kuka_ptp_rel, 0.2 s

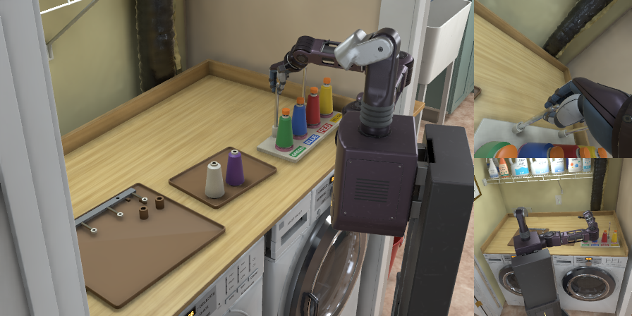R joints 82 110 -81 98 65 -58 42, 330 -618 185, 6 -7 -100, 69 -72 10, 5, tips 12 29 105, 20 46 105, 5 46 106, -8 35 50, -18 34 45. Torso joints 825. Base. Camera 107 1213 1054, 16 -84 -52, -98 -19 0

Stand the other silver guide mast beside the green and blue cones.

PTP_REL {A1 -0.02, A2 -0.03, A3 0.00, A4 -0.05, A5 0.01, A6 0.01, A7 -0.01}
GRIP(0.0)
SET_thumb({thumb_x 0.1, thumb_y -3.6, thumb_z 1.6})
SET_middle({middle_x 0.3, middle_y 2.2, middle_z 1.4})
